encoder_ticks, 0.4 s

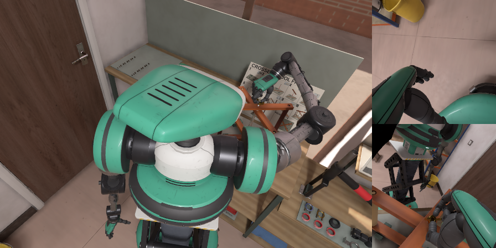R joints 88 53 -77 69 128 -114 -89, 435 -299 1137, -21 2 -98, -48 87 12, 4, tips 17 32 107, 18 59 109, 6 44 63, -10 42 56, -22 42 51. L joints -4 9 19 11 2 -17 91, -5 332 445, 5 -47 -88, 40 -80 45, 96, tips 15 12 123, 21 -106 124, 4 -106 125, -13 -107 122, -28 -104 102. Torso joints 355. Base. Camera -362 -20 1829, 66 4 -75, 13 -99 6
3047,2656,1167,2828,3507,756,1032,4,17,32,107,18,59,109,6,44,63,-10,42,56,-22,42,51,1998,2146,2261,2173,2075,1855,3078,96,15,12,123,21,-106,124,4,-106,125,-13,-107,122,-28,-104,102,355,0,0,2048

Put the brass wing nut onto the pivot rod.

3051,2672,1168,2870,3483,780,1041,0,18,42,102,20,48,103,6,44,63,-10,42,56,-22,42,51,1998,2147,2261,2173,2076,1856,3077,96,15,12,123,21,-106,124,4,-106,125,-13,-107,122,-28,-104,102,355,0,0,2048
